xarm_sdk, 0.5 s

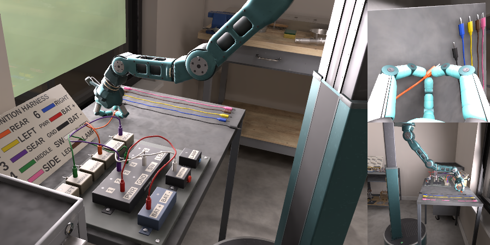R 540 -319 805, -9 -51 -86, -92 -28 26, 14, tips 0 -15 137, 13 8 137, -13 8 136. Base. Camera 434 888 1397, -11 -88 -46, -99 9 6
arm.set_servo_cartesian([539.7, -318.6, 805.3, 162.9, -26.3, -65.6])
arm.set_gripper_position(81)
arm.move_thumb(0.0, -15.4, 136.6)
arm.move_index(13.3, 7.7, 136.7)
arm.move_middle(-13.2, 7.6, 136.2)
base.move(0.0, 0.0, 0.0)

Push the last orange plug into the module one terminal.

arm.set_servo_cartesian([539.8, -321.8, 804.2, 163.0, -26.3, -65.6])
arm.set_gripper_position(80)
arm.move_thumb(0.0, -15.4, 136.8)
arm.move_index(13.4, 7.3, 136.8)
arm.move_middle(-12.8, 7.4, 136.1)
